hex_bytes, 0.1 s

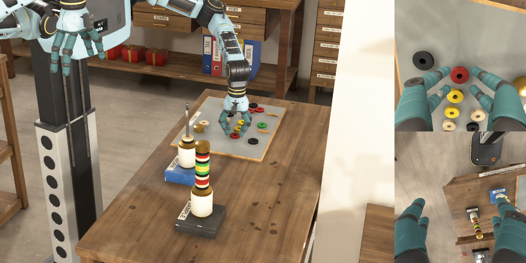R -287 501 1304, 0 100 0, 52 0 86, 112, tips 19 -66 131, 19 66 131, -19 66 131, -19 -66 131. L 137 915 1731, 0 100 0, -99 0 16, 32, tips 19 24 131, 19 -24 131, -19 -24 131, -19 24 131. Base. Camera 953, 0 47 88, 100 -1 0

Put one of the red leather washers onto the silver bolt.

8008008008008008000008008008008008008008008008008008008007FF807845800800800CB2800800800800800800800800800800800800800800800
